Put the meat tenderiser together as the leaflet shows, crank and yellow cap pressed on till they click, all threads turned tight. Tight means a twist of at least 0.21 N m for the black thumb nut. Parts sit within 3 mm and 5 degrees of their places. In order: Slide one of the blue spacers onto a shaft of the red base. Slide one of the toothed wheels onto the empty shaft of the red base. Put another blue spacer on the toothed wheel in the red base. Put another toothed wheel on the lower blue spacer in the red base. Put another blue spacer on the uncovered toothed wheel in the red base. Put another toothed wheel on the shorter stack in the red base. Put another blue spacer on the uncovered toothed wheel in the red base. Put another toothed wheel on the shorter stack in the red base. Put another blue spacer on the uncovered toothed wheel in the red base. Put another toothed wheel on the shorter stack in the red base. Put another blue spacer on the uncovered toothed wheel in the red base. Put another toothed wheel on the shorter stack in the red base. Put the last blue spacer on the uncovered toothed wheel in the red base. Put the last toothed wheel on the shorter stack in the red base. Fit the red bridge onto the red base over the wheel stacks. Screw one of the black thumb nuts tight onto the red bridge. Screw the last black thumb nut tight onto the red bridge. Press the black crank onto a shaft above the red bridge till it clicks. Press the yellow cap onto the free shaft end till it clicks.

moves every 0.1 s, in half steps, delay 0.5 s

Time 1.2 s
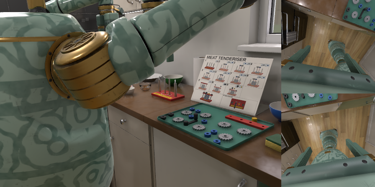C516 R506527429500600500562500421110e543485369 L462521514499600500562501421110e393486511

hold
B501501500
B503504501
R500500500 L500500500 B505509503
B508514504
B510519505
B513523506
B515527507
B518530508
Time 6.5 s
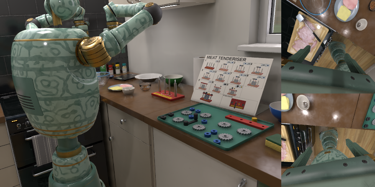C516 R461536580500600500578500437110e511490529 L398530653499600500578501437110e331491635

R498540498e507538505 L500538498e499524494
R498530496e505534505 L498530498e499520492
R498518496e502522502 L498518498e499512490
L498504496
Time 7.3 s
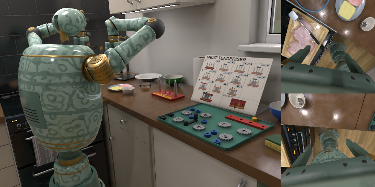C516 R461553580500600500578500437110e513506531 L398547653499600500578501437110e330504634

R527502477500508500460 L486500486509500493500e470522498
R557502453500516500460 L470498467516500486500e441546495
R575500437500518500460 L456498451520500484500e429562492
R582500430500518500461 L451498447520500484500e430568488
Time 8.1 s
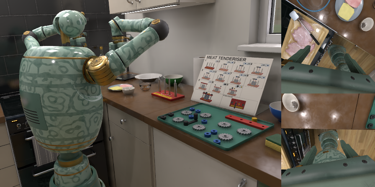C516 R468553574500600501573501432068e517508525 L393547648506599508578500437110e323509632

R590502429498518498500
R590502429498518498500
R586500427498520498500
R584500430498520498500
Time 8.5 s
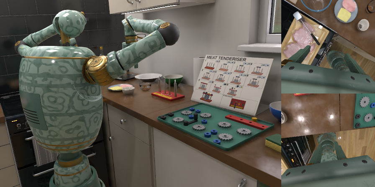C516 R486554559499600501563501422038e525512502 L385546640518596523578500437110e310523630

R577500437500520498500
R562502448500518498500 L500498500
R537500469
R513500490498504498500
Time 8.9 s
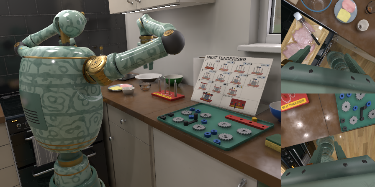C516 R505554544499600500551501414038e526519480 L385547640518596523578500437110e310525629

hold
hold
R520520500500514500500
R542544501500526500500
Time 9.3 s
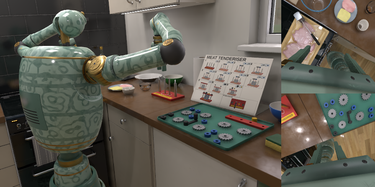C516 R520555532499600501539501408038e523526466 L385546639518596523578500437110e310524629

R557562503500532500500
R561570505500532500500
R563572505500532498500
R565572504500532498500
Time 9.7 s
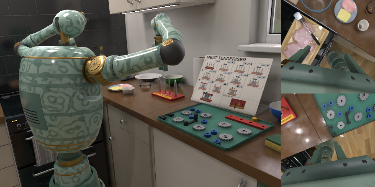C516 R521555532500600500537500407038e523527465 L385546640518596523578500437110e310524629

R567574504502532498500
R567574504502532498500
R565572504502532498500
R565572506500532500500
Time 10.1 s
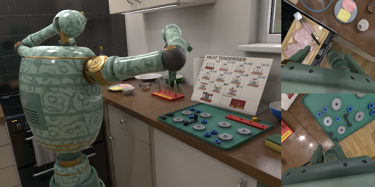C516 R533569533499600500515500401038e524532464 L385547640518596523578500437110e310524629

R563572507500532500500
R559574505502532498500e511508525
R545568503502526498500
R526558501502518498500
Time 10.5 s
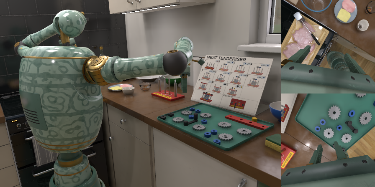C516 R548585534499600500490500400038e525536465 L385546640518596523578500437110e310524629

R510534501502510498500
hold
hold
hold
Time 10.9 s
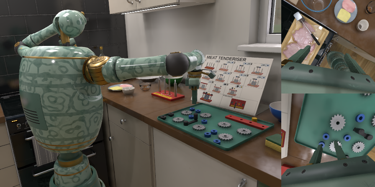C516 R561601535499600500467499405038e528539471 L385546640518596523578500437110e310524629

hold
hold
R502514500
R504528500
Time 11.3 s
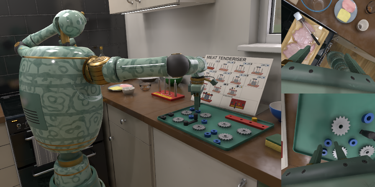C516 R563607535499600500461500408038e528540473 L385546640518596523578500437110e310524629

R504526498
R502514498
R500506498
hold
hold
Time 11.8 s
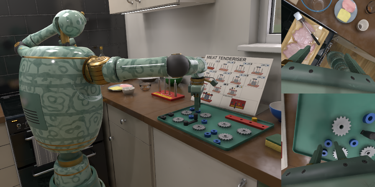C516 R563609535500600500461500408038e528541473 L385546640518596523578500437110e310524629

R500498500500500500483
hold
hold
hold
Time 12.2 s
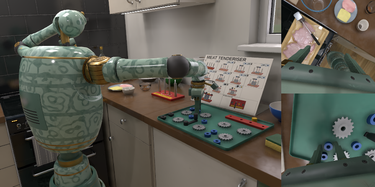C516 R564612535500600500461500408038e529542474 L385546640518596523578500437110e310524629

R500496500
R498470504500500500495
R495442513
R484432538
R475436565
R470444584
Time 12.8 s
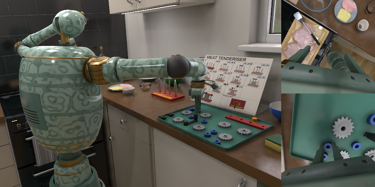C516 R564612535499600500461500408025e529542474 L385547640518596523578500437110e310524629

R467452593
R465456593
R465458593
R467458593e497468581
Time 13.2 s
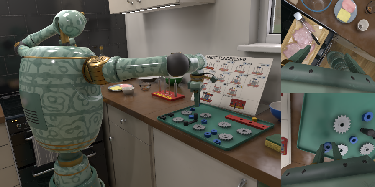C516 R562602539500600501461501408024e529539475 L385546639518596523578501437110e310524629

R467456593
R467456593
R467460595
R465468595
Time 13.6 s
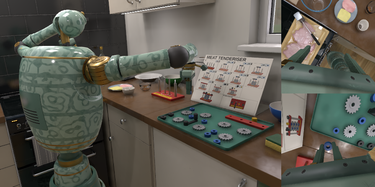C516 R555591558499600500461500408024e531533490 L385547640518596523578501437110e310524629

R463476597
R465484599
R465492597502500498500
R473508576
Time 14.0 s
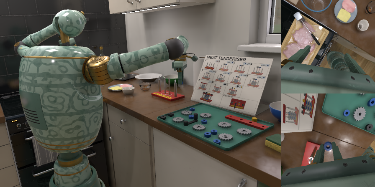C516 R548582578499600500461500408024e529527509 L385547640518596523578501437110e310524629

R482518550
R493514523
hold
hold
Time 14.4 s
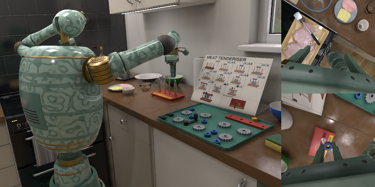C516 R541576599499600500462499408024e522525530 L385547640518596523578501437110e310524629

hold
hold
hold
R502502500
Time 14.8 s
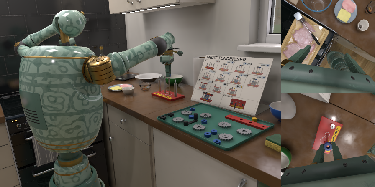C516 R536579611500600500462500408024e515527542 L385547640518596523578501437110e310524629

R504506502
R504514502
R502522500
R500534498
R498546498
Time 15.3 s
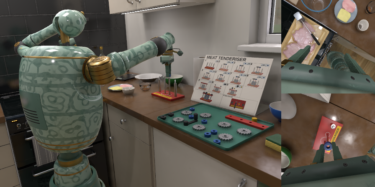C516 R536579611500600500462500408024e516527542 L385547640518596523578500437110e310524629

R498560498
R500570498
R500562498
R500546500
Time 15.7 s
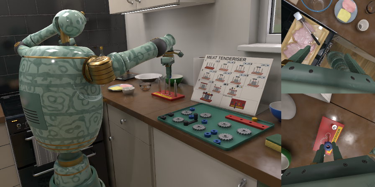C516 R537582611500600500461500408025e516529542 L385547640518596523578500437110e310524629

R500528500
R498516498
R498506498
hold
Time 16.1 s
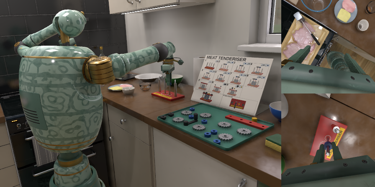C516 R537594611500600500461500408024e517535542 L385547640518596523578500437110e310524629

hold
hold
hold
hold
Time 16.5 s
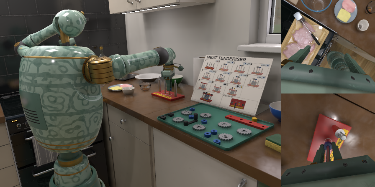C516 R537602611500600500461500408024e518539542 L385547640518596523578500437110e310524629

hold
R498498498
hold
hold
R498498498500500500510
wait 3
R500480500
R500446500
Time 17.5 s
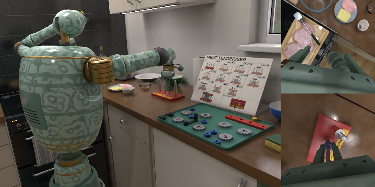C516 R537602611500600500461500408027e518540542 L385547640518596523578500437110e310524629

R500414498
R501398494
R511408471
R523442435498498500500
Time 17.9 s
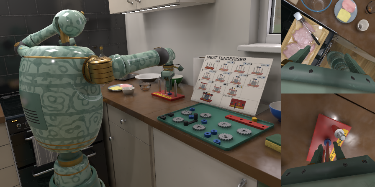C516 R537602611500600500461500408034e518539542 L385547640518596523578500437110e310524629

R533472405
R538490395500496502500
R538500393500496502533
R536510393500496500500
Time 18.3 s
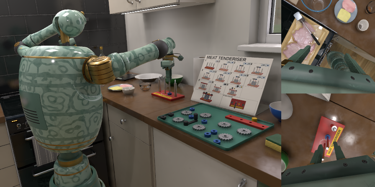C516 R537583610500600501462501408034e517531541 L385547640518596523578500437110e310524629

R534522395498496500500
R536532397498496500500
R536538397498496500500
R534538399
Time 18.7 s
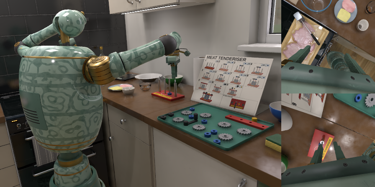C516 R544578591500600501464501407034e525525524 L385547639518596523578500437110e310524629

R532538400498498500500
R532538400500496500500
R534538399500496500500
R534538399498496502500
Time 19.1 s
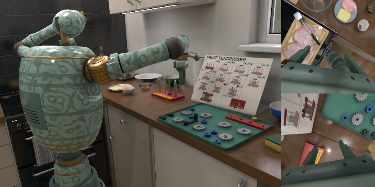C516 R552583569500600501466501406067e530527502 L385547640518596523578500437110e310524629

R535538401498496500500
R535540401500496500500
R528544414
R519552439498498500500
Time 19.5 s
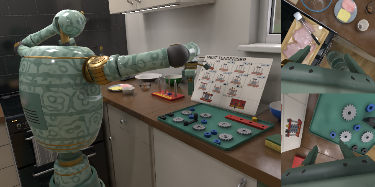C516 R559592547500600501469501405067e530532483 L385547640518596523578500437110e310524629

R510544465
R505520487
hold
hold
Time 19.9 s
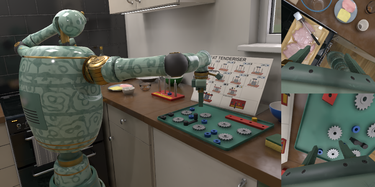C516 R566600526499600501472501404067e526539468 L385547640518596523578500437110e310524629

hold
hold
hold
hold
